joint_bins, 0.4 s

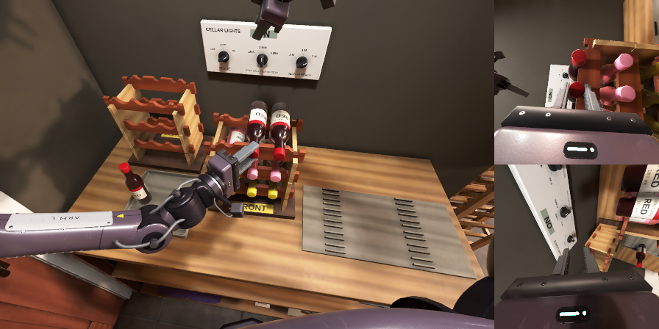R joints 130 31 -114 75 -61 13 65, 700 -167 521, 62 17 -77, -77 32 -55, 26. L joints 76 33 -119 109 40 -17 -25, 505 -112 313, 58 -81 1, 1 -1 -100, 28. Torso joints 821. Base. Head -12 50. Camera 132 -17 727, 62 -13 -77, -21 -98 0

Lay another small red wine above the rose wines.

128 128 128 128 128 128 128 61 129 129 128 129 125 127 130 110 128 128 128 128 128 128
